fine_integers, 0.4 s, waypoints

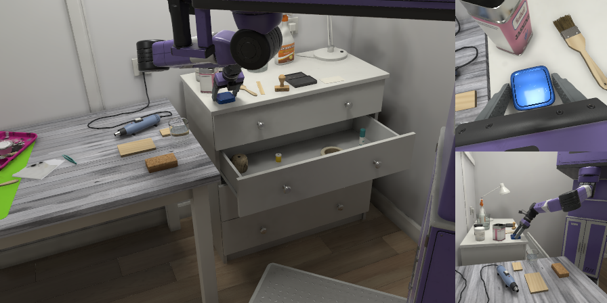R 629 -431 365, 41 -41 -82, -71 -71 0, 81. Camera -146 1168 1133, 38 -78 -51, -91 -41 -6
62945,-43137,36543,25784,-10656,8187,8081

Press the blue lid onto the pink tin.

62942,-43131,37172,25778,-10652,8199,7081
